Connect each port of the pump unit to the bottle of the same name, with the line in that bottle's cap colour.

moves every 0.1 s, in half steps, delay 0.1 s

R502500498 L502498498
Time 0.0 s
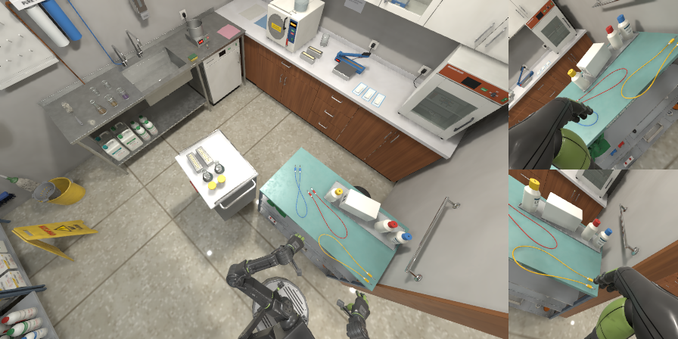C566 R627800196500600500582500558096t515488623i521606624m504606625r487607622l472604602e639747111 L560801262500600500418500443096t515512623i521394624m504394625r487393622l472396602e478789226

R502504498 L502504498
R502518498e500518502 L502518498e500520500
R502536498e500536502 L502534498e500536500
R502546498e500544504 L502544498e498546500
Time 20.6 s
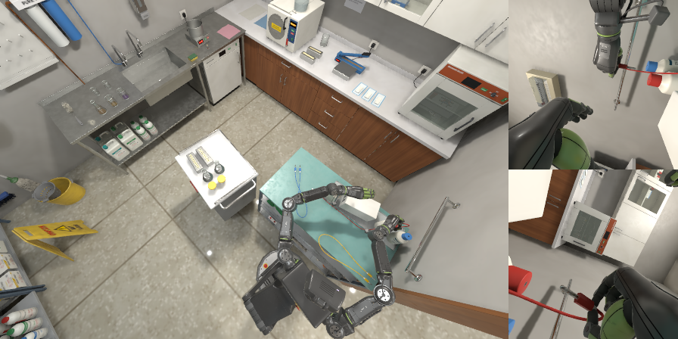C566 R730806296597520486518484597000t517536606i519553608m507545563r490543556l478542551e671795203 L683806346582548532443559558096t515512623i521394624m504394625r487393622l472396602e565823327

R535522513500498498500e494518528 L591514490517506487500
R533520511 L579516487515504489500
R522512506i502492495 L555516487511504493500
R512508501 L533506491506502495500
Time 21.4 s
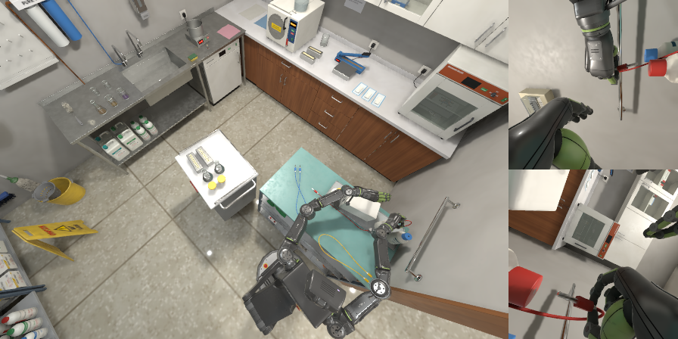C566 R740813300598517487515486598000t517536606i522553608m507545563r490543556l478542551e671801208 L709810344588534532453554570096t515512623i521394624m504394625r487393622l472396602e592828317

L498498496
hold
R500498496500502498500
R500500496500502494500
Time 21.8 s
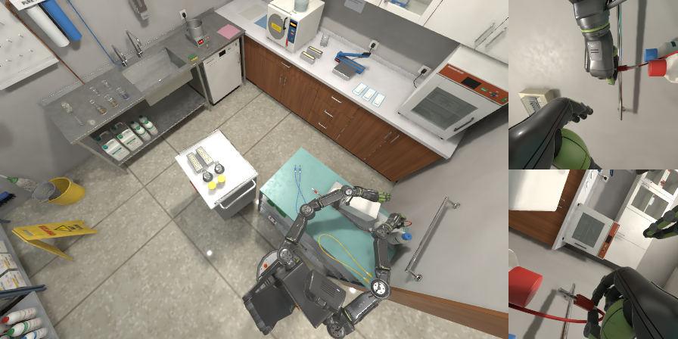C566 R740813300598517487515486598000t517536606i520553608m507545563r490543556l478542551e671801208 L709810344588534533453554570096t515512623i521394624m504394625r487393622l472396602e592829317

R500506494499504486500
R505510492498506480500
R505514492498508476500e503532514
R505514492500508474500e509544515
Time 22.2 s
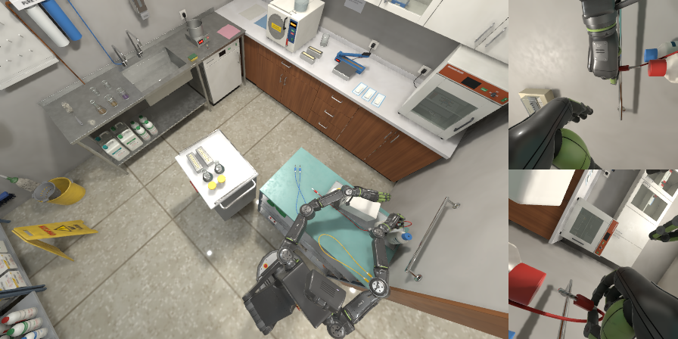C566 R741814300598508484517485597000t517536606i520553608m507545563r490543556l478542551e671803210 L709810344588534533453554570096t515512623i521394624m504394625r487393622l472396602e592829317

R504512494500506478500e505538514
R504506494499506484500
R500502494499504490500
hold
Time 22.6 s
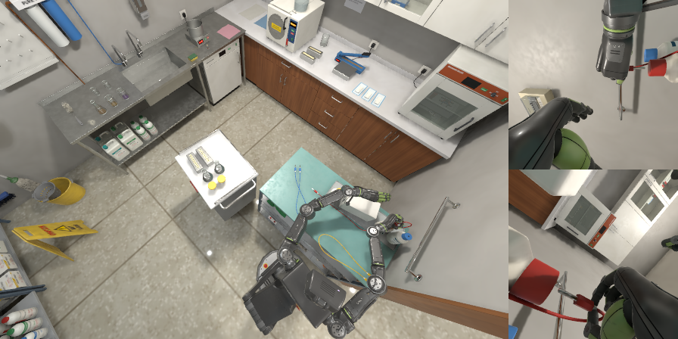C566 R742816299597492479520483597000t517536606i520553608m507545563r490543556l478542551e672809212 L709810344588534533453554570096t515512623i521394624m504394625r487393622l472396602e592829317

hold
hold
hold
R498500496500500498500
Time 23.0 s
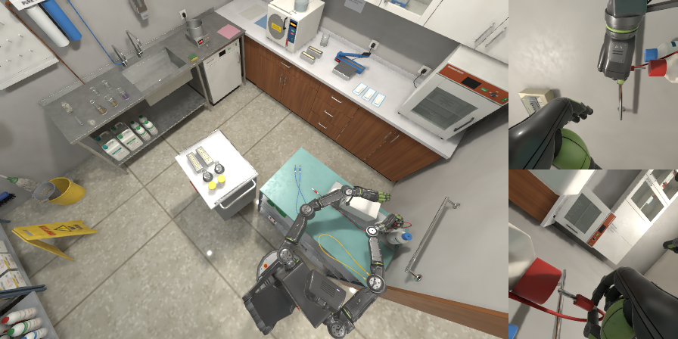C566 R742816299597490478520483596000t517536606i520553608m507545563r490543556l478542551e671810212 L709810344588534533453554570096t515512623i521394624m504394625r487393622l472396602e592829317

R498502498
R498506498500500496500
R496506496
R496508496500500496500
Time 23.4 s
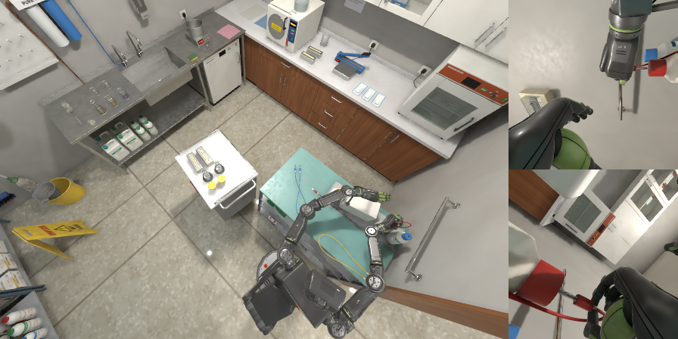C566 R742818299597488478520482596000t517536606i520553608m507545563r490543556l478542551e671810213 L709810344588534533453554570096t515512623i521394624m504394625r487393622l472396602e592829317

R498508496
R498508498
R498508498
R500506496
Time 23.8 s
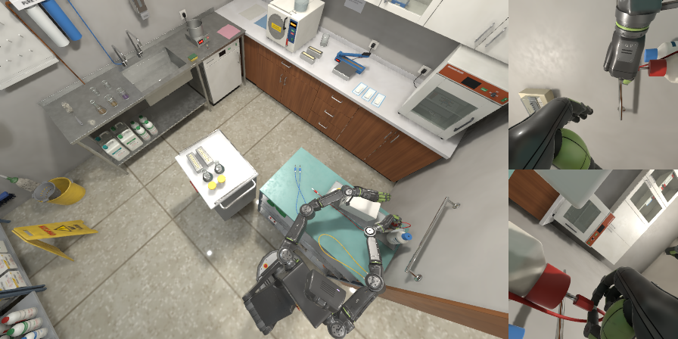C566 R742820299597487478519482596000t517536606i520553608m507545563r490543556l478542551e671811214 L709810344588534533453554570096t515512623i521394624m504394625r487393622l472396602e592829317

R500504496
hold
hold
hold
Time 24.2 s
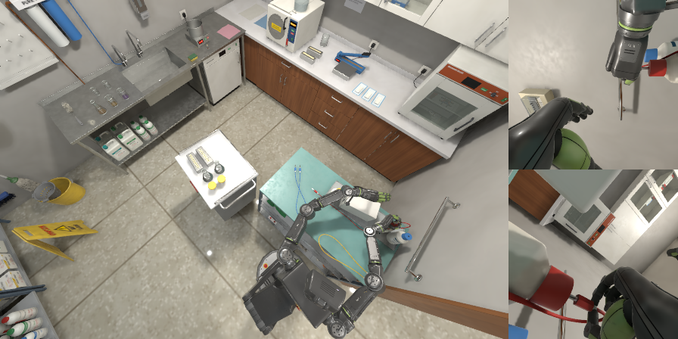C566 R742821299597487478520482596000t516536606i520553608m507545563r490543556l478542551e671811214 L709810344588534533453554570096t515512623i521394624m504394625r487393622l472396602e592829317

hold
R498502496
R498504496
R500506496
R500510498t502509496i501491495
R500512498t503511495i502490494
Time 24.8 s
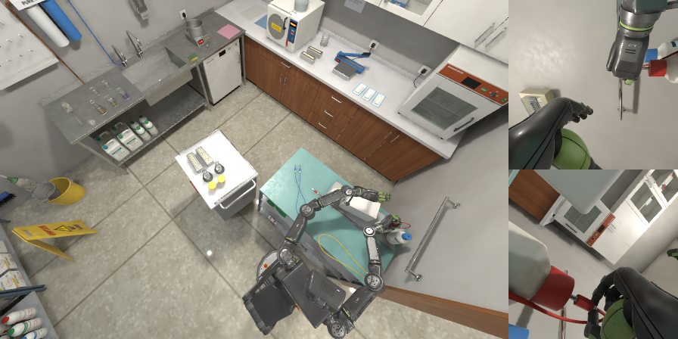C566 R742821299597486478520482596000t516536606i520553608m507545563r490543556l478542551e671811214 L709810344588534533453554570096t515512623i521394624m504394625r487393622l472396602e592829317

R498516498t503512494i502488493
R500516496t504513493i503487492
R500516498t504514492i503486490
hold
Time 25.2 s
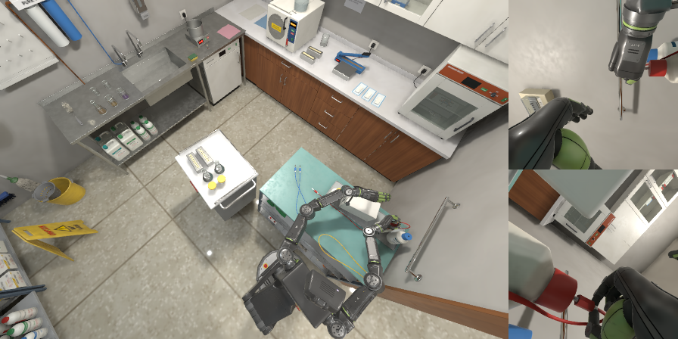C566 R742823299597487478520482596000t515537606i519553609m507545563r490543556l478542551e670812214 L709810344588534533453554570096t515512623i521394624m504394625r487393622l472396602e592829317

hold
R498512496
R498518496
R498522498
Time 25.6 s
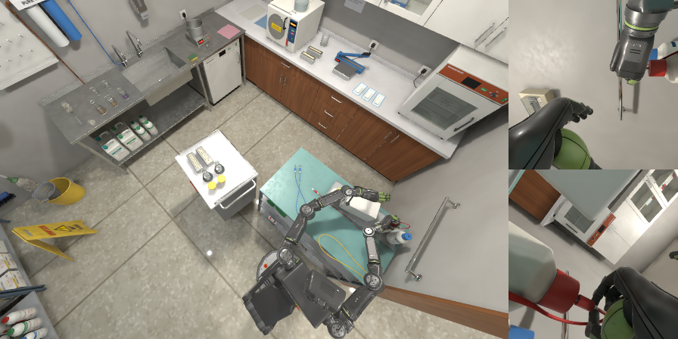C566 R742823299597486478520482596000t515537606i519553608m507545563r490543556l478542551e670812215 L709810344588534533453554570096t515512623i521394624m504394625r487393622l472396602e592829317

R498528500
R498532500
R498536500
R500540500498498504500
